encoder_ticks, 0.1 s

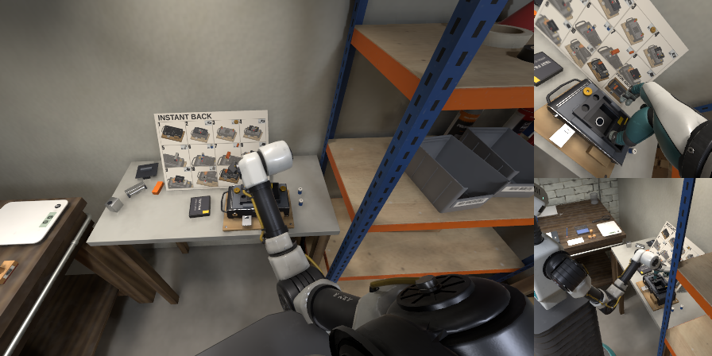R joints 22 -2 103 -9 -88 9, 529 -250 990, 1 0 -100, 98 -20 1, 64, tips 15 7 124, 23 86 125, 6 86 125, -10 40 66, -22 39 59. Torso joints 433. Base. Head -26 46. Camera 60 -48 1537, 63 -30 -72, -44 -90 -1
2301,2029,3216,1947,1052,2146,64,15,7,124,23,86,125,6,86,125,-10,40,66,-22,39,59,433,0,0,2048,1754,2568

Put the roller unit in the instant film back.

2304,2020,3212,1937,1052,2143,64,15,7,124,23,86,125,6,87,125,-10,40,66,-21,39,60,433,18,32,2069,1755,2568
